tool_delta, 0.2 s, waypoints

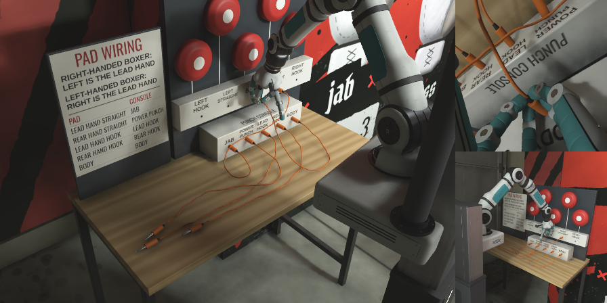R 126 763 1470, -21 94 25, -60 -33 73, 89, tips 0 -119 127, 9 -4 146, 13 13 151, -14 14 151, -10 -4 147. Base. Camera 942, 0 56 83, 100 -1 0

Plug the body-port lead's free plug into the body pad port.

R500496499499500501485t500500500i491509493m492496496r510496496l511510492 B500500500
